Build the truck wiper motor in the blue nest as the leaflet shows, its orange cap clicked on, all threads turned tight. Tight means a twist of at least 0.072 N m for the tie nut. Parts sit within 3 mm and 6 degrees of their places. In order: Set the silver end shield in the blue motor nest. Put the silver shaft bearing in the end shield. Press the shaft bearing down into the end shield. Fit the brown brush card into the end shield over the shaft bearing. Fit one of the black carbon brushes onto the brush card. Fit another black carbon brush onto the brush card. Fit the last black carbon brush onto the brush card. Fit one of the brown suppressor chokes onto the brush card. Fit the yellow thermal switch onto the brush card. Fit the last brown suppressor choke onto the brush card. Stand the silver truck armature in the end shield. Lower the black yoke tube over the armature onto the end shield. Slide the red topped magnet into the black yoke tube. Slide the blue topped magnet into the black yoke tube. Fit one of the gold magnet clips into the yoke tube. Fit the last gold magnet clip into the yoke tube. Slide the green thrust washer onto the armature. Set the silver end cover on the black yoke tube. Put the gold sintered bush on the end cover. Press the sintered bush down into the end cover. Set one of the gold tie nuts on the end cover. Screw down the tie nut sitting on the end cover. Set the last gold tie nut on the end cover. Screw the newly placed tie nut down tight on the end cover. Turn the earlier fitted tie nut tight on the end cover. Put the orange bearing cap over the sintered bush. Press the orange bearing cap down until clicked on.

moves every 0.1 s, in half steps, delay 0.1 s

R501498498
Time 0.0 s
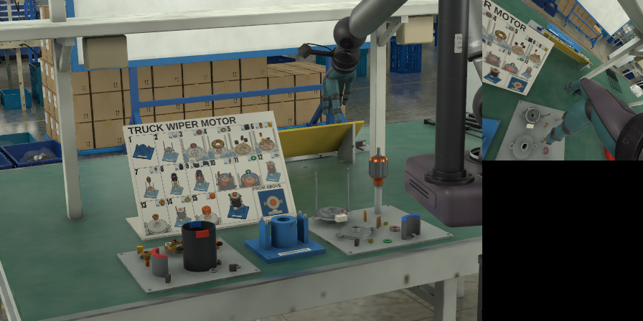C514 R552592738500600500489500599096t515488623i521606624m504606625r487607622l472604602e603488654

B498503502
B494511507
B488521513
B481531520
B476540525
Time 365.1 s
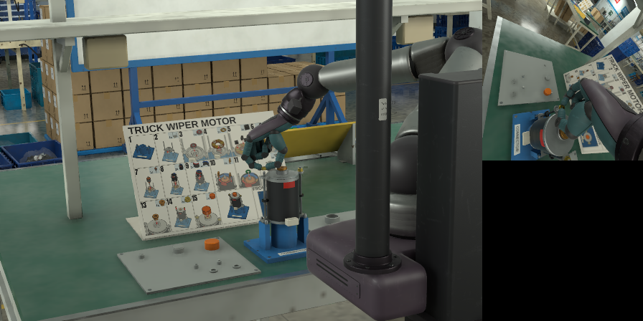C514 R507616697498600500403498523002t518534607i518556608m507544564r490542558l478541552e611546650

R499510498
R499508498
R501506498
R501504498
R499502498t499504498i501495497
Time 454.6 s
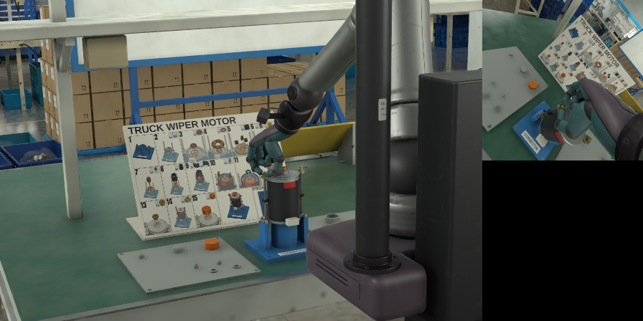C514 R508620696499600501431499572007t517531606i518563608m507544574r490540566l479539560e572510625

hold
R501502498t500505500i500495500
hold
Ri500495500
Ri501495500
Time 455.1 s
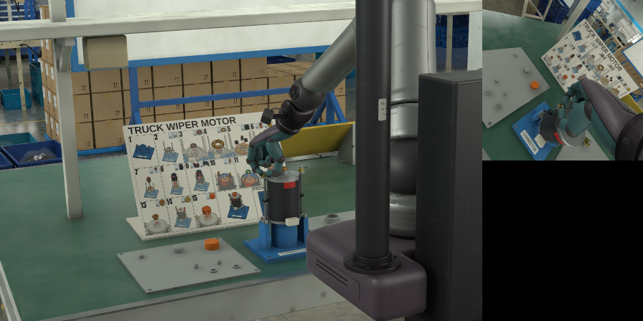C514 R508620696499600501429498570001t517535606i518559608m507544574r490540566l479539560e576512628

Rt500499499i500498498
Rt501501498i501496497m500500499r500500499l500500499
R501500498500502500500t501504498i501494497m500500498r500500498l500500498
R501498498500506500500i501493497m500500497r500500497
R503498495500516500500t500504499i501493497l500500498
R503500495500528500500t501506498i502492496
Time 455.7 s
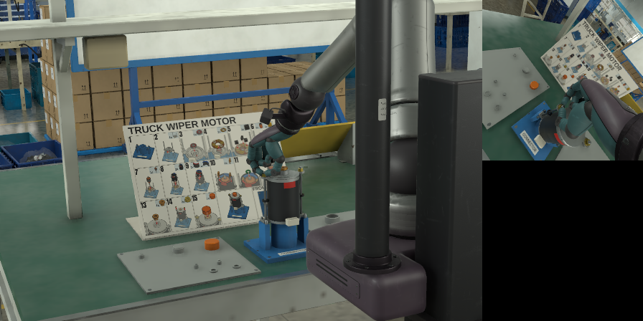C514 R508620697499600501430498571000t518535605i518557608m507544572r490540564l479539558e575512627

R503500495500538500500t501506497i502491495m500500499r500501499
R503500495500544500500t501506497
R503500495500548500500t501507497i501490495m500500499r500501499l501500499
R503500495500548500500i501490494
R505500497502548499500t503508496i502489494m500500499e401500446
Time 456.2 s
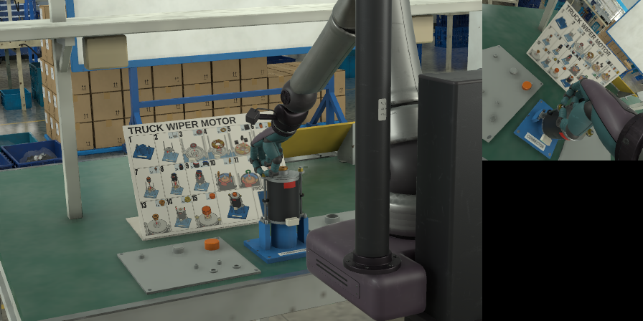C514 R508620696499600501452499588000t516536605i519557608m507544570r490541562l479539556e558508618

R505500497502548499500
R505500497499548498500t505510495i503488493r500500499l500501499
R505500497499548498500
R503500495500544500500t503511495i499487492m500500499
R499498496502528499500t503512494i495488492
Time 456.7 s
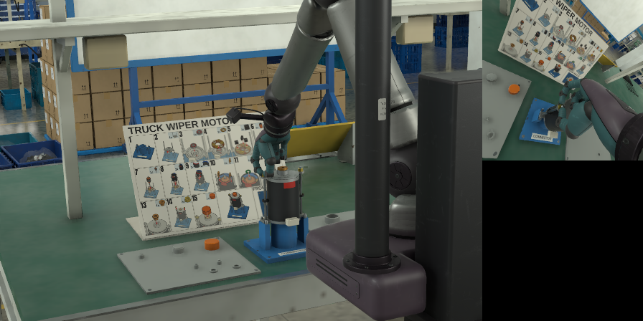C514 R509620696500600501486499599000t517536605i527556608m507544569r490541561l479540555e538509607

R501498498502514499500i496487491
hold
Rt502513493i503485490m500500499r500500499l500500499
hold
R510500499t502514492i503484489
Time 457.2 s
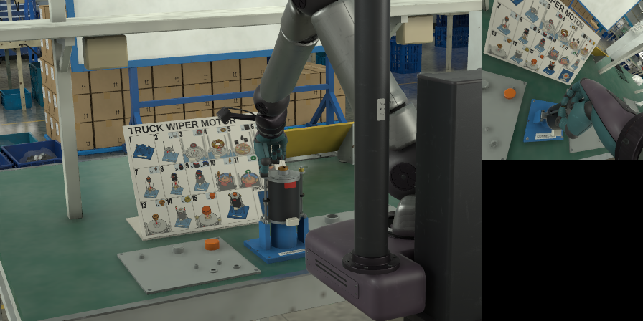C514 R507620696500600502498498600000t518536605i519557609m507544568r490541561l479540555e531511603

hold
R504498499500500500500t502515491i503483488r499500499
hold
R504498499
Rt502517490i504482486m500500499r500501499l500500499
hold
Rt500509495i502489493
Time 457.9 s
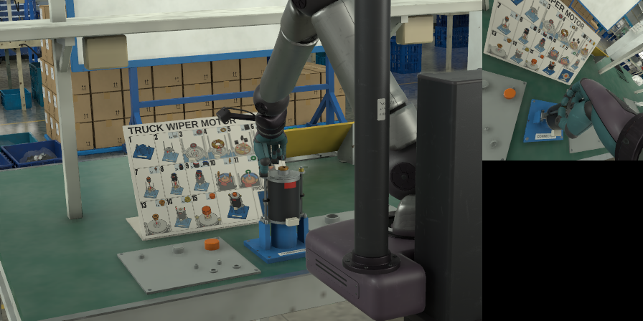C514 R507620696500600502498498600000t519537605i519556608m507544567r490541559l478540554e531511603

Rt499500500i500499500m500500501r500499501l500500501
Rt499497500i499503500
Rt499494500i498505500
Rt500493501i499506500
hold
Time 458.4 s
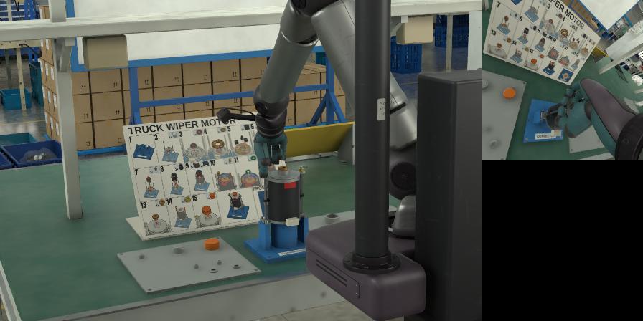C514 R508620696500600502499498600000t520537605i519558608m507544568r490541560l478540554e531511603

Rt499495501
Rt498495501
R505498497t498494501
R508496498
R510496497t498494501
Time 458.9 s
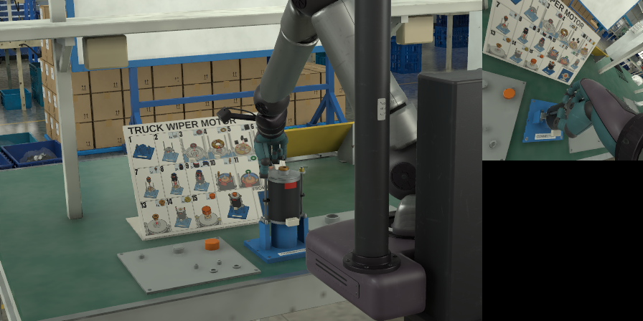C514 R508620696500600502499498600005t520533605i518562608m507544568r490541560l478540554e531511603

hold
hold
hold
R507498496500480500500t497495501
R507498496498458501500
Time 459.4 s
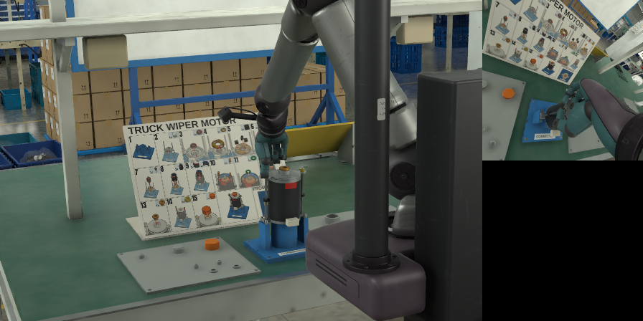C514 R508620696500600502498498600007t520531605i518562608m507544568r490541560l478540554e531511603

R508496498500450500500e580480543
R508496498501466502500t497494500e555488529
R508500498
R505500497500494500500t496495500
R507500496
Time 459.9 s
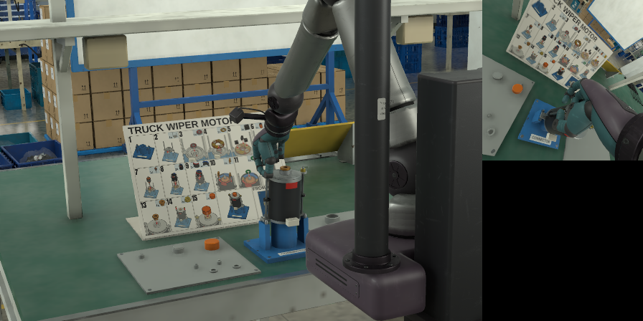C514 R508620696500600501474499596008t520530604i518562608m507544568r490541560l478540554e543508610

hold
Rt496496500
hold
Rt496493502i500494499m499500507r500499506l501499505
Rt497494502
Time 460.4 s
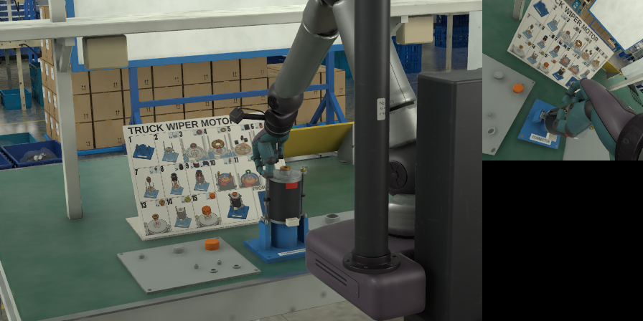C514 R508620696500600501473499596007t519531604i518562608m507544568r490541560l478540555e543508610

Ri501495500
Rt498495502i501495500
Ri501495500
hold
Rt498503499i501494495m500500498r500500499l500500499
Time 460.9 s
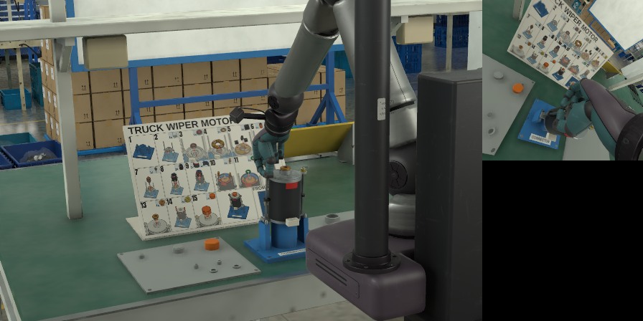C514 R508620696500600501473499596003t520531605i519553608m506544574r490540566l479539559e543508610

Rt499514494i503486488m500500497r500500497l500500497
Rt501522488i505480482m500500497l501500497
Rt501522487i505479481m500500497r500500497
R508502500501502502500t501524485i506475478m500500497r500500497l501501498
R508502498500508500500t501522487i506477481m500500497l501501498
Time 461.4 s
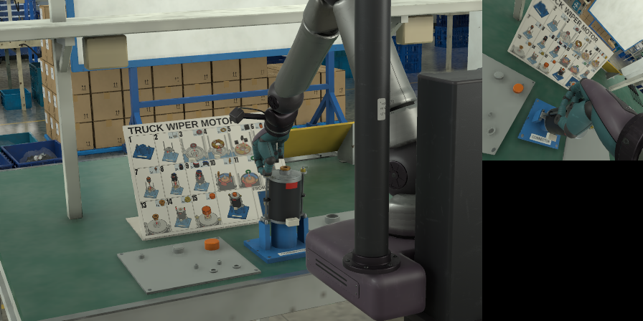C514 R508619696500600501473499596000t521539603i520549605m506544570r490540562l479539556e543508610

R510504497500516500500t501522485i506476479m500500497r500500497l500500498
R510506497500528500500t501523483i506475477m500500497l500500498
R510506497500538500500t502524482m500500497r500501497l500500498
R509506495500546500500m500500497l500501498
R509504495499548498500m500500497
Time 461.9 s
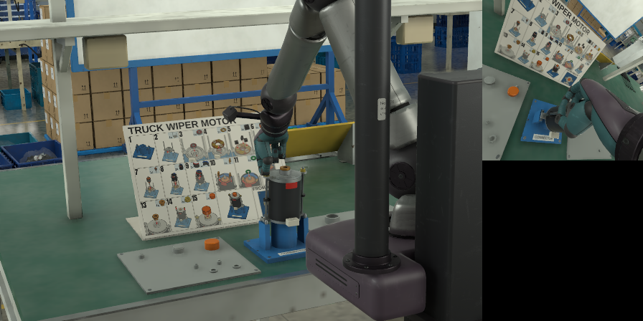C514 R508619696499600502491498600000t521539604i520549607m506544565r490540558l479540553e535509605

R509502495499548498500m500501498r500501499l500501499
R509502495502548499500t501523483i505479481l500501499
R507502496502548499500t500518487i504483485r500502499
R507504496500548500500t502525480i507476476m500500501r499501500l500500501
R507504496500548500500t499515490i503486488m500499502r499501501
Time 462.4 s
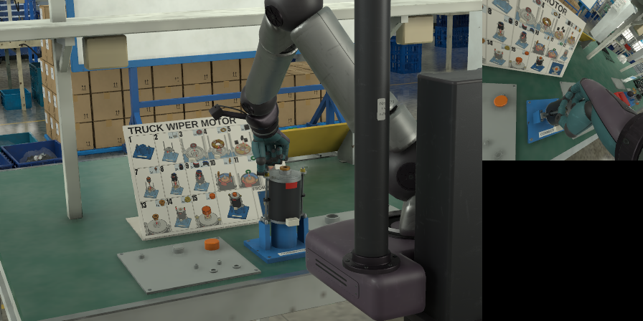C514 R508619696500600502527498596000t520540605i520549607m506545563r490542556l478542551e520516597

R507504496500544500500t499514491i503487489m500499502r500500502
R507504496499530498500m500500502l501499501
Rt500517488i504484486
Rt500519487i504483485
Rt501520485i505482483
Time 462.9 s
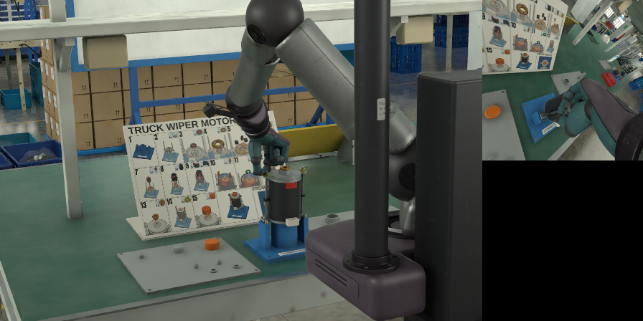C514 R508619696501600502549498587000t520540605i520549607m506544565r490542558l479541553e512522595

Rt501519486i505482484m500500499r500500499
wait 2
R502498499500500500500i504483485
hold
Rt500517488i504484486
Rm500500501
hold
R504498499
Rt500517487
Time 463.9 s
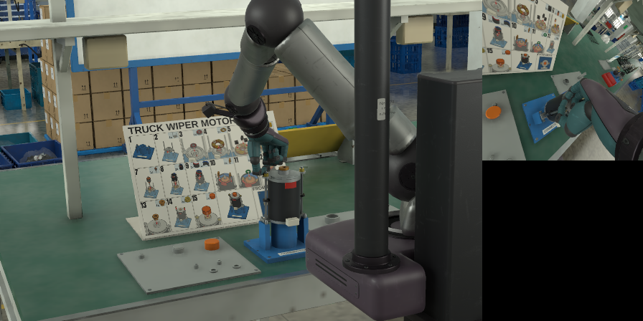C514 R507619696501600502549498587000t520540605i520549607m506544565r490542558l479541553e511522595

Ri504484485
Rt501518486i505484484
Rt501518485
Rt500514488i504488487r500500501
Rt499503496i501499495m500500502r500500503l500500502
Rt498491500i499513500m500499507r500499504l500499503
Rt497486503i498517502m500500504r500497505
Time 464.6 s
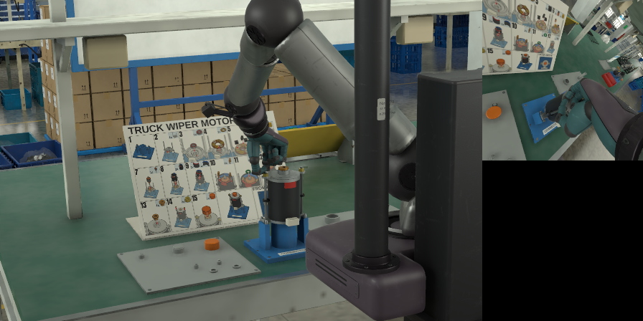C514 R507619696501600502549498587000t520541604i520550606m506544566r490542559l479541553e511523595

Rt498489503i498515503m500500502r500498504l500500502
R502498499i499506502m500500504r500499503l500500502
R503500497t499500500i500500501
R507500494t500501500i500498500r500501501l500500502
R509500494i500498500r500501501
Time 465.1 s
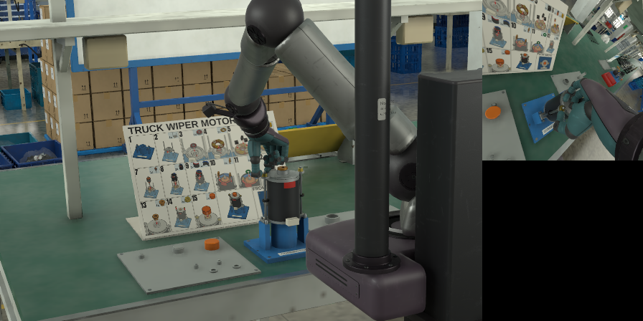C514 R508619696501600502549498587012t518529606i518567608m506544574r490539565l478540557e511522595

R507500496t500501501i500498500
Rl501499501
Rt500501500
hold
Rt500501500
Ri500499499
hold
R504498499500476500500
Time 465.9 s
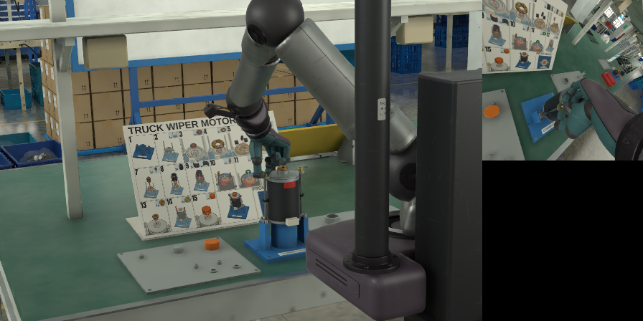C514 R508620695501600502549498587008t517531606i518564608m506544574r490540566l479539559e511522595

R504498501498438501500i500499500
R504498501499416502500
R504498501501412502500
R500498500501418502500e612450555
R500496500502428501500
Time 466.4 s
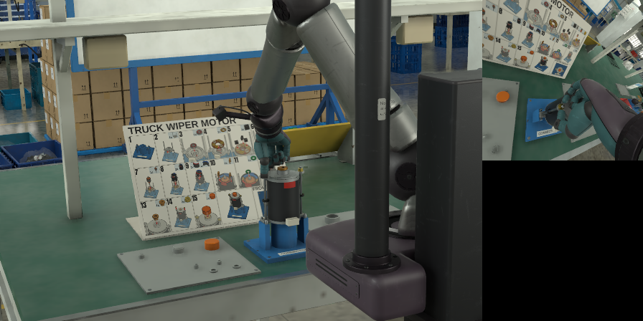C514 R509620696501600501508499600007t517531606i518563608m506544574r490540566l479539559e525513600

R501494502502440501500
R502496499501448502500e599482552
R502496499501452502500
R502498499500454500500
R502496501500452500500e599504554
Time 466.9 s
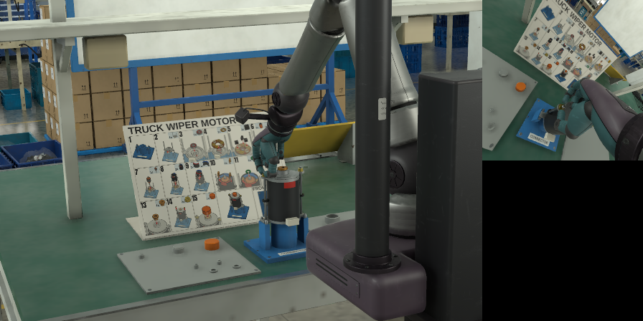C514 R508620696500600501462499592007t517531606i518563608m506544574r490540566l479539559e548507613

R502498499500450500500
R502496499501448502500e595516553
R500496500501448502500
R500498500501460502500e559518536
hold
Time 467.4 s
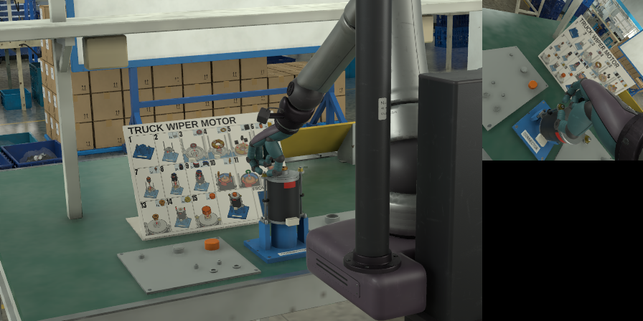C514 R508619696500600501430499571007t517531606i518563608m506544574r490540566l479539559e568509624

R501502498
Rt500502500i500498500
R501502498t500505500i500495500
hold
Ri501495500
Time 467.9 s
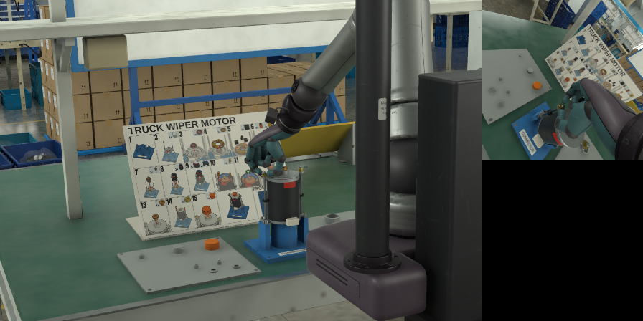C514 R508620696499600502423498564004t517533607i518561608m506544574r490540566l479539559e572511627

Ri501495500
Rt501504496i502493496m500500499r500500499
Rt502516489i503484488m500500497r500500497l500501498
Rt504525481i506476479
Rt503525482i505475478m500500497r500500497l501500497
Rt504527481i506473477m500500497r500500497l501500498
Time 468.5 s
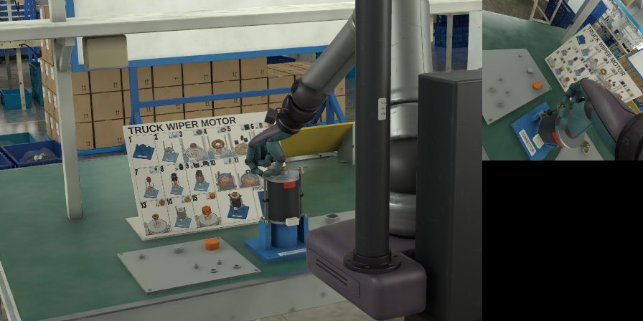C514 R508620697499600502424498564000t518536605i519558608m506544572r490540564l479540558e572511627

R501500498500502500500m500500497l500500498
R502500499500504500500m500500497r500500497l500500498
R502500499500506500500m500500497l500500498
Rm500500497r500500497l500501498
R502500499500506500500
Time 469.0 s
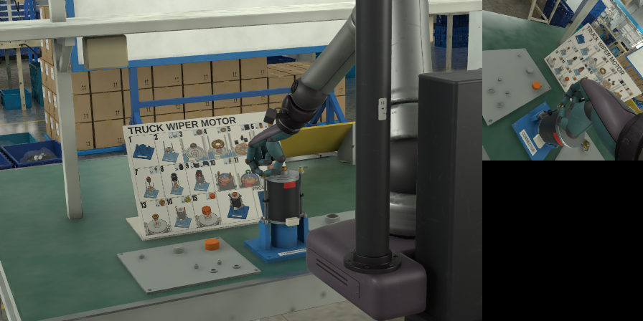C514 R508620696499600502425498566000t517537606i518558609m506544567r491540559l479540554e571511626

R502500499500508500500m500500497r499501498l500501498
R501500498500512500500
R503500497500514500500
R503500497500514500500m500501499r500502499l500501499
R504500499500514500500
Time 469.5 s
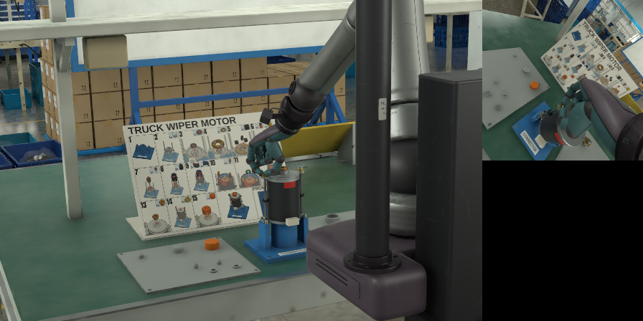C514 R508620696499600502430498571000t516537606i518558609m507544563r490541557l478541552e568510624

R504500499500516500500
R504500499500524500500
R503502497500534500500
R503502497500544500500
R503502497500546500500
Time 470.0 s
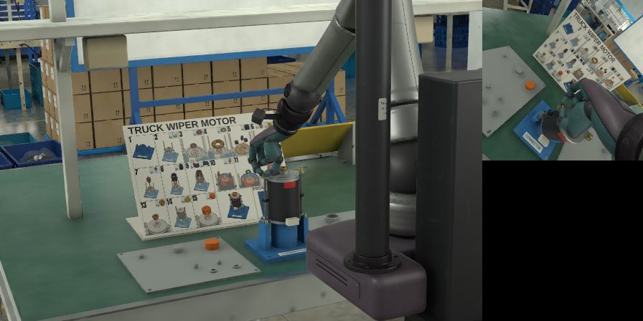C514 R508620696499600502442498582000t515537606i519558609m506545563r490543556l478542551e560508619

R503502497500548500500e401504446
R505502497500548500500
R505502497499548498500
R505502497499548498500
R505500497499538498500
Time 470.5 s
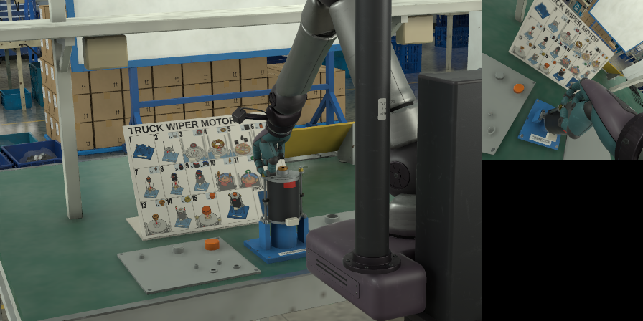C514 R508620696499600502475498597000t513537606i519558608m506545563r490543556l478542551e539509607

hold
Rt510525481
hold
hold
hold
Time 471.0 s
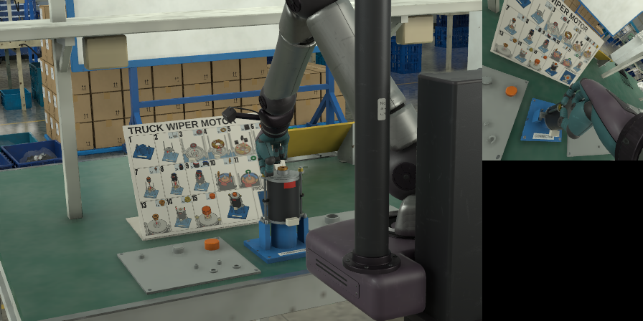C514 R509620696500600501491499600000t515537606i519557608m506545563r490543556l478542551e529512602

Rt508524483i506475480
Rt504512493i503487492
Rt500499500i500501500
Rt500497500i500503500
Rt500495500i500505500
Rt501494501i500505500m500499504r500498502l500499501
Rt502497500m500498507r500498506l501498505
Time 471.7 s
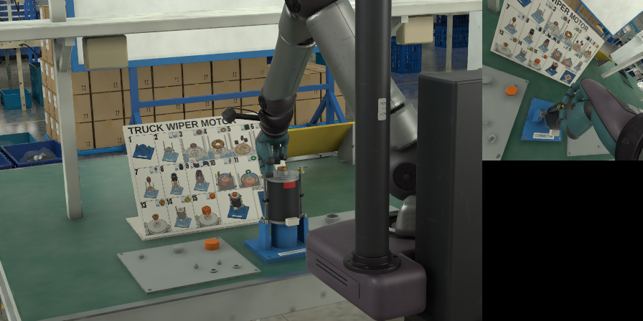C514 R509620696500600501491499600005t515533606i518561608m506545563r490543556l478542551e528512601

Rt502499500m500498507r500500505l500499503
Ri499500500m500500506r500500503l501498503
Rm500501504r500500502l501498503
R502496499i500499500m500501503r500500502
Rr500500502
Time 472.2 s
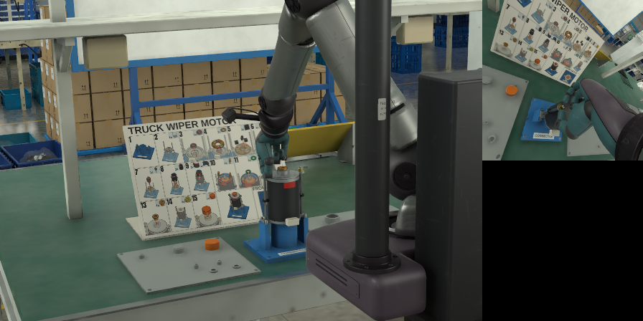C514 R509620696500600501491499600007t517531606i518563608m507543573r490541562l479538557e528512601

R502496499r500500502l500500501
Rr500500502l500500501
hold
Rr500499501l500501501
hold
Rm500500501
Rl500500501
R504498499500488500500
R504500499500472500500
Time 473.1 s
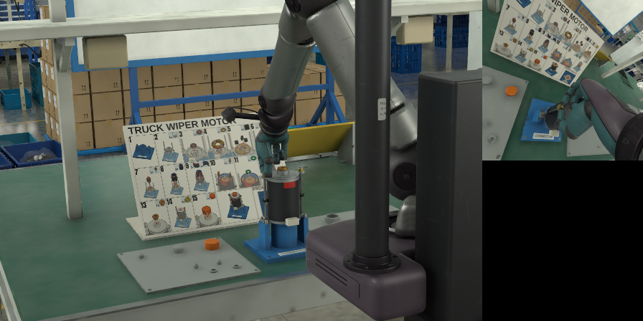C514 R508620696500600501491499600007t517531606i518563608m507543574r490540566l479539559e528512601

R504498501501458502500e581476547
R502496501501452502500
R502496499501450502500
R502496499500450500500e599492554
R502494499500450500500
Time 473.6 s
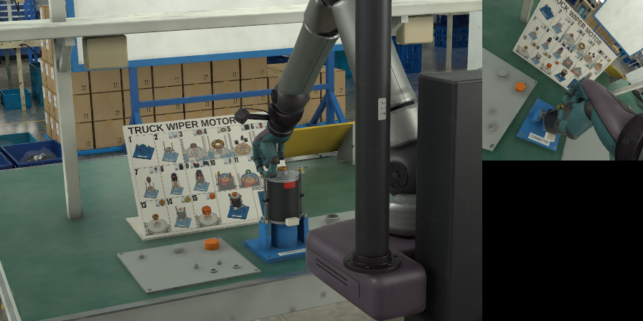C514 R508620696500600501462499593007t517531606i518563608m507543574r490540566l478539560e545508611

R500494500501450502500e583504546
R500496500501450502500
R500498500501456502500
R502500499
R502502499
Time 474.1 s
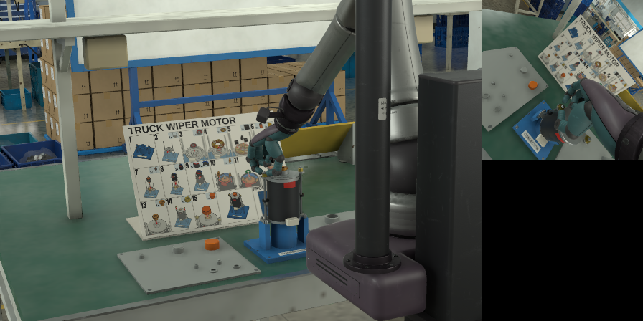C514 R508619696500600501431499572007t517531606i518563608m507543574r490540566l478539560e563508621

hold
Rt500505500i500495500
hold
Ri501495500
Ri501495500
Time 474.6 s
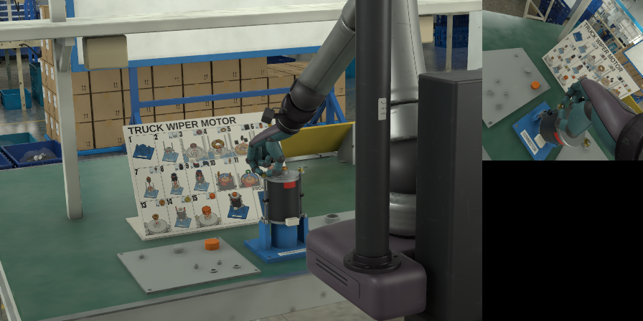C514 R508620696499600501428499569002t517535606i518559608m507543574r490540566l478539560e565509623

Rt500498500i500499499
Rt502507495i502490493m500500498r500500499l501500499
Rt503518488i504481486m500500497r500500497l501500497
Rt504525482i506474478m500500497
R503500497500502500500m500500497r500500497l501500497
R503500497500506500500t504526481i506473477m500500497r500500497l501500497
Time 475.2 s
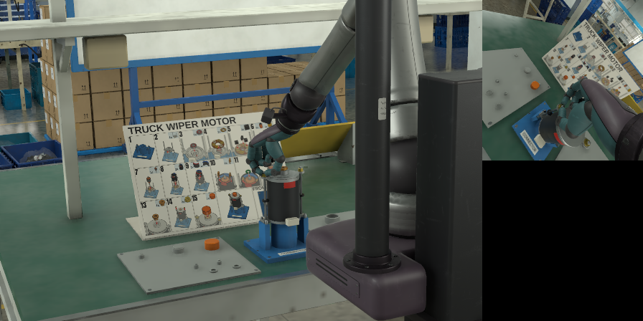C514 R508620696499600501428499569000t517536605i519558608m507544571r490540563l479539557e565509623

R503500497500516500500m500500497r500500497
R503500497500530500500m500500497r500500497l500500498
R503502497500540500500i507472477m500500497r500501497l500500498
R503502497500546500500
R503502497500548500500m500500497l500501498
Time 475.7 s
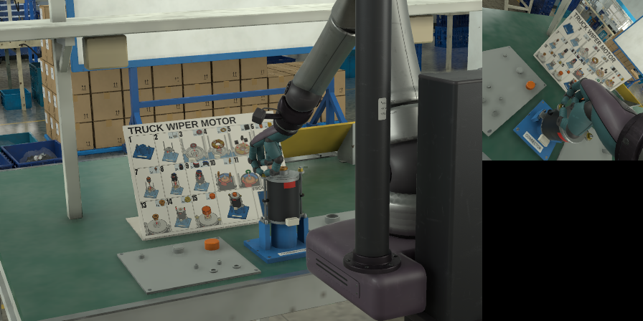C514 R508620696499600501442498582000t516537605i518558609m507544566r491540558l479539553e558508619

R504502499500548500500r499501499
R504502499500548500500
R504502499501548498500m500501498r499501499l500501499
R503502497501548498500
R505502497501548498500
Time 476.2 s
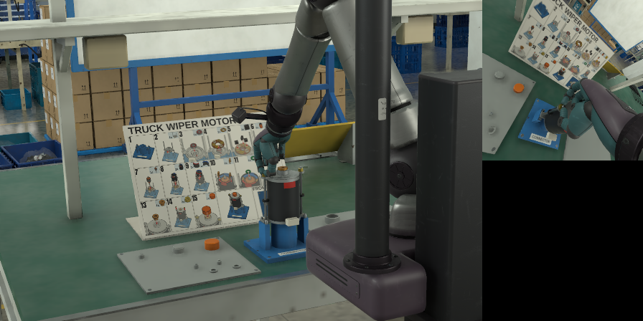C514 R508620696499600501475499597000t514537605i518558608m507544563r490541557l479541551e537509607

R505502497500542500500r500502499l500501500
R504500499500526500500e432536462
R504500499
hold
hold
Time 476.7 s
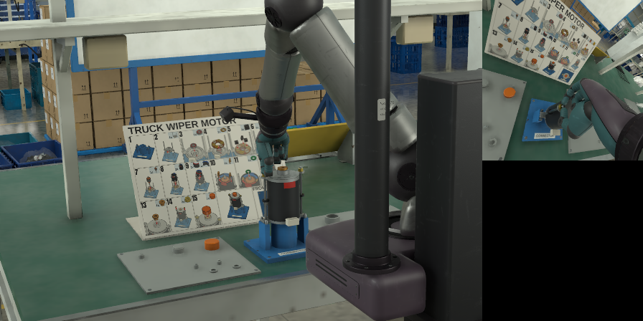C514 R509620696500600502497498600000t514538606i518558608m507545562r490543556l478542551e520516596

Rt508523483i506475480
Rt509525481i507473478
Rt509525480
Rt505515490i504483489
Rt500502499i501498499
Rt499498500i500502500
Rt499496500i499505500
Rt500494500i499506500m500499502r500499502l500499501
Rt502495501m500499506r500498503l501498503
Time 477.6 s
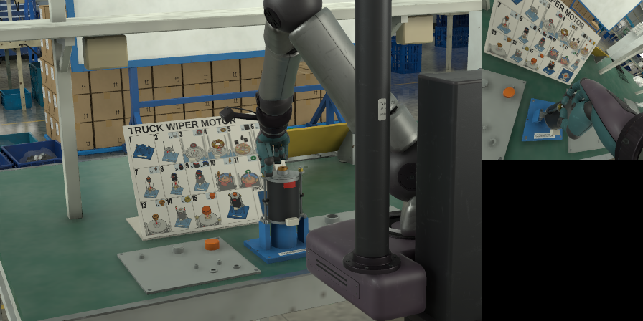C514 R509620696500600502497498600002t514535606i518560608m507545562r490543556l478542551e519517596

Rt503498501i500501500m500500507r500498506l501497504
Rm500500506r500499505l501499505
Rm500500506
R502496499r500500502l500500502
Rr500500502l500500502
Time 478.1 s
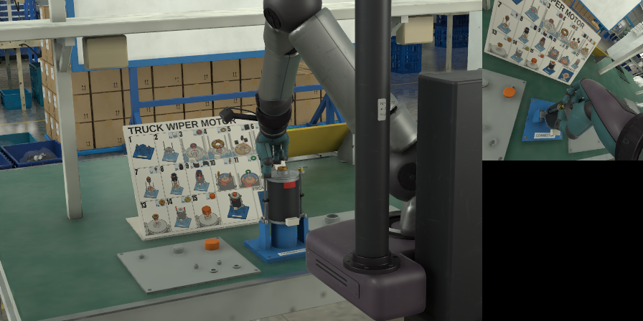C514 R509620696500600502497498600007t517531607i518563608m507544571r490541562l479539557e519517596

Rr500500502
Rr500500502l501500502
R504498499
Rr500499501
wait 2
R502500499500482500500
R502500499500462500500
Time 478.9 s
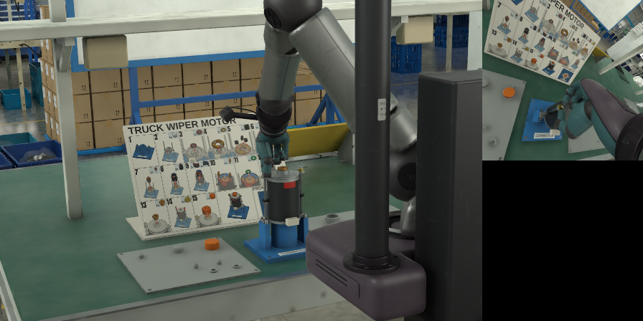C514 R509619696500600502497498600007t517531607i518563608m507544574r490540566l479539560e519517596

R504498501500448500500e610452564
R504494501501444502500e617462564
R502494499501442502500
R500494500501442502500e600484558
R500494500502442499500
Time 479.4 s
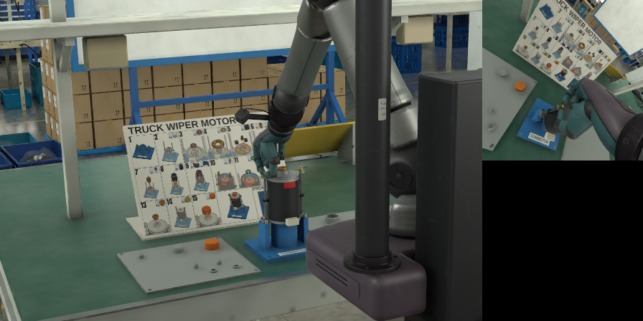C514 R509620696500600501462499593007t517531607i518563608m507544574r490540566l479539560e540509609

R500496500502442501500e564500545
R500496500501456502500
R502498499501474502500
hold
hold
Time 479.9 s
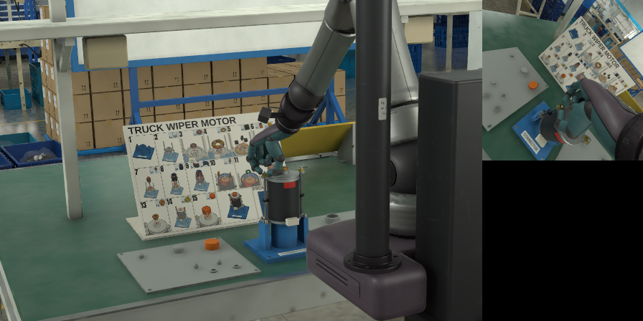C514 R508619696499600501431498573007t517531607i518563608m507544574r490540566l479539560e553508617

R502500499
R502502499
hold
Rt500502500i500497500
Rt501505500i501495500
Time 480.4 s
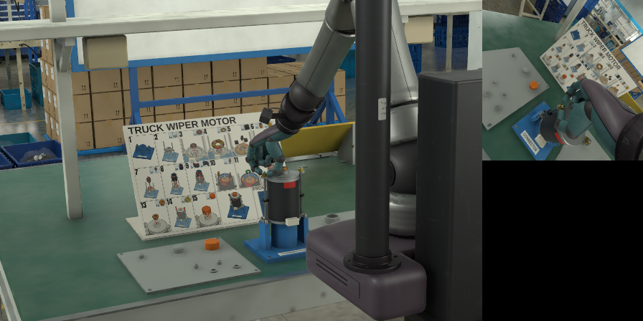C514 R508620696499600502430498572007t517531607i518563608m507544574r490540566l479539560e554508618

Ri501494500
Rt500503500i501494500
Ri500499500
Rt500505496i501492495r500500499l500500499
Rt502515489i504482487m500500497r500500497l500500498
Rt504524482i506475479l501500497
R503500497t504525482i507474478m500500497r500500497
